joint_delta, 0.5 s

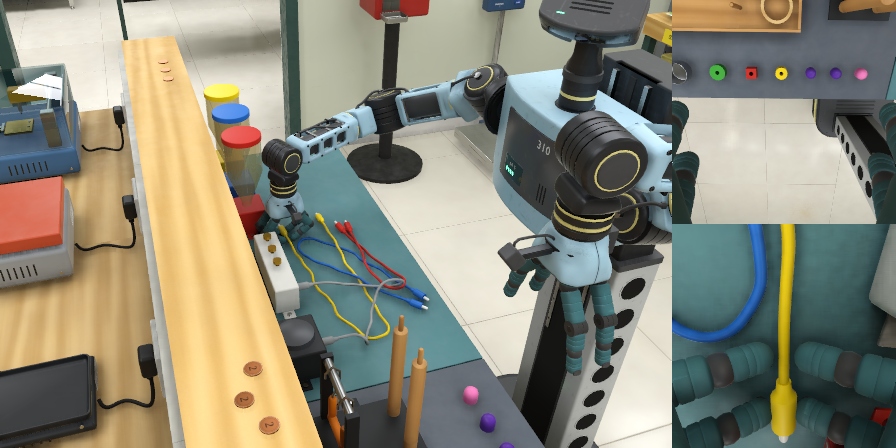R joints 48 52 -54 86 66 -89 19, 505 -329 792, 0 0 -100, 99 12 0, 10, tips 19 -13 109, 19 13 109, -19 14 109, -19 -14 109. L joints 12 131 3 99 -47 98 -81, 359 415 1167, 0 0 -100, 0 -100 0, 112, tips 19 66 131, 19 -66 131, -19 -66 131, -19 66 131. Torso joints 655. Base. Camera 781 863 1690, -26 -78 -57, -95 31 1

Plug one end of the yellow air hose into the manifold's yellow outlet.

R498497498495498503499490t500507499i500492499m500499498r500502498 L497501502498501500500500 B500500500
